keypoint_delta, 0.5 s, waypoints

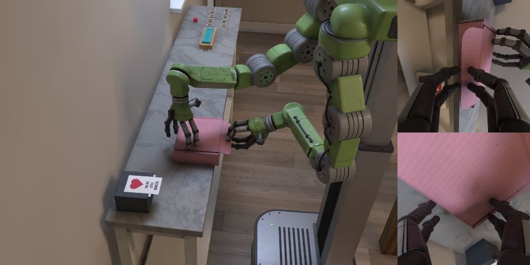R -66 1088 1279, 1 99 -16, 65 -13 -75, 99, tips 18 -59 147, 18 56 147, -18 58 147, -18 -58 147. L 124 1111 1301, -84 53 11, -53 -85 6, 12, tips 18 14 146, 18 -14 146, -18 -14 147, -18 15 147. Base. Camera 1154, 0 64 77, 100 0 0

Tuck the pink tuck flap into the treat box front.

R497501503507501493501497500t501503500i500502499m500500500r500499499 L500503500504508498497497499t500501500i500505500m500505500r500499500 B500500500
